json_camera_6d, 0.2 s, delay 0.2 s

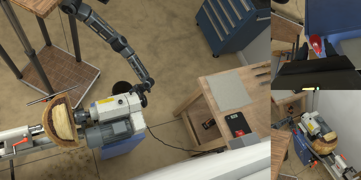R -40 51 1725, -63 45 63, 30 89 -34, 54. Camera 2394, 15 -40 -91
{"arm": {"position": [-0.040, 0.051, 1.725], "rotation": [0.718, 0.020, 0.695, 0.304, 0.890, -0.339], "gripper": 0.054}}

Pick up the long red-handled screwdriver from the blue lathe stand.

{"arm": {"position": [-0.039, 0.050, 1.725], "rotation": [0.717, 0.020, 0.696, 0.304, 0.891, -0.338], "gripper": 0.009}}
